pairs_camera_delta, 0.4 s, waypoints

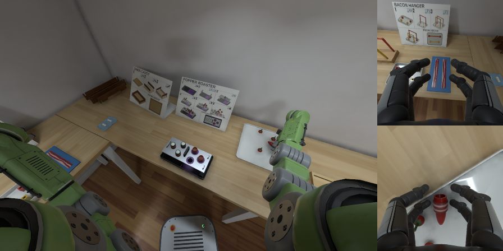R 579 151 807, 9 75 66, -84 41 -36, 41, tips 19 -29 147, 18 29 147, -18 28 147, -18 -29 147. L -700 73 498, -76 14 64, 38 -71 60, 40, tips 18 28 147, 18 -28 147, -18 -28 147, -18 28 147. Base. Camera 741, 0 -65 -76

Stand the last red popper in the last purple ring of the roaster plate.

R: position x=+0 y=+0 z=+0 grip=-8 thumb thumb_x=+0 thumb_y=+4 thumb_z=+0 index index_x=+0 index_y=-3 index_z=+0 middle middle_x=+0 middle_y=-3 middle_z=+0 ring ring_x=+0 ring_y=+3 ring_z=+0 | L: position x=+0 y=+0 z=+0 rotation rx=+0.0 ry=+0.1 rz=+0.0 grip=+1 thumb thumb_x=+0 thumb_y=+1 thumb_z=+0 index index_x=+0 index_y=+0 index_z=+0 middle middle_x=+0 middle_y=+0 middle_z=+0 ring ring_x=+0 ring_y=+0 ring_z=+0 | base forward=+0 left=+0 turn_left=+0.0
